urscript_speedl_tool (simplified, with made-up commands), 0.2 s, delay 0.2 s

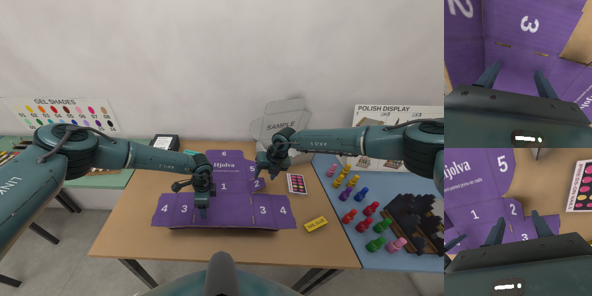R 168 527 455, -12 98 14, 99 12 0, 56. L -65 582 358, 0 100 -1, 1 1 100, 72. Base. Head 0 40. Camera 1431, 0 64 77, 100 0 0

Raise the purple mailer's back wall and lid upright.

right: speedl(in_tool([0.001, 0.000, -0.003, 0.01, -0.01, 0.01]), a=5)
right: rq_move(126)
left: speedl(in_tool([0.000, 0.001, 0.039, 0.00, 0.00, 0.00]), a=5)
left: rq_move(87)
set_base([0.000, 0.000, 0.00])
set_head([0.00, 0.00])
